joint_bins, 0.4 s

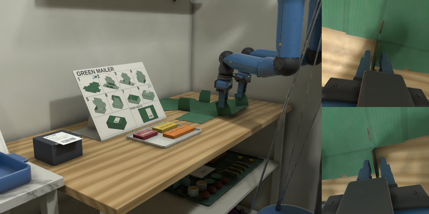R joints -9 -8 104 5 -90 8, 398 -146 888, 9 10 -99, 3 -99 -10, 24. L joints -19 -9 105 2 -88 26, 381 100 887, 10 -8 -99, 12 -99 9, 24. Torso joints 816. Base. Camera -331 1520 1255, 59 -77 -24, -79 -61 0

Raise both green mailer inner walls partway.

135 133 152 131 92 115 0 137 131 154 134 93 113 0 128 128 128 128
